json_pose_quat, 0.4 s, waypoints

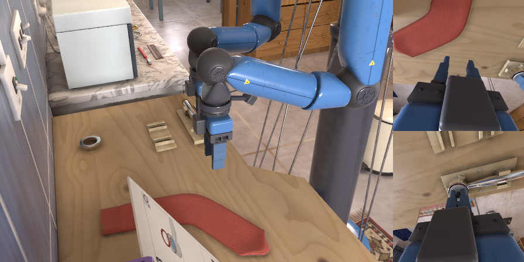R 325 -71 65, 1 0 -100, 0 -100 0, 11. L 366 163 100, 0 0 -100, 0 -100 0, 43. Base. Camera 586 830 636, -22 -81 -55, -96 27 -2
{"right": {"position": [0.325, -0.071, 0.065], "rotation": [0.002, 1.000, 0.000, 0.003], "gripper": 0.011}, "left": {"position": [0.366, 0.163, 0.100], "rotation": [0.001, -1.000, 0.000, -0.002], "gripper": 0.043}, "base": [0.000, 0.000, 0.000]}

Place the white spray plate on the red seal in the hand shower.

{"right": {"position": [0.325, -0.071, 0.059], "rotation": [0.002, 1.000, 0.000, 0.002], "gripper": 0.021}, "left": {"position": [0.367, 0.163, 0.099]}}
